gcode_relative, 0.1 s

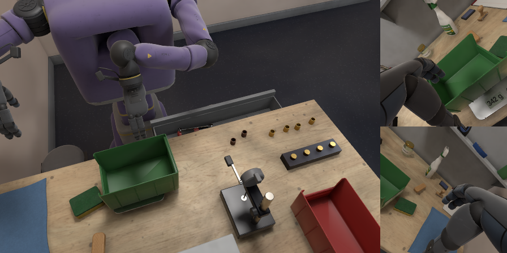R 481 -306 323, 0 -1 -100, 100 0 0, 83, tips 17 -11 104, 26 92 107, 7 92 107. L 507 -11 221, -10 1 -99, -99 -1 10, 83, tips 16 11 104, 26 -92 107, 7 -92 107. Camera 1024 0 848, -57 18 -80, 31 95 -1

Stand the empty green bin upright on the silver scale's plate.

G4 P0
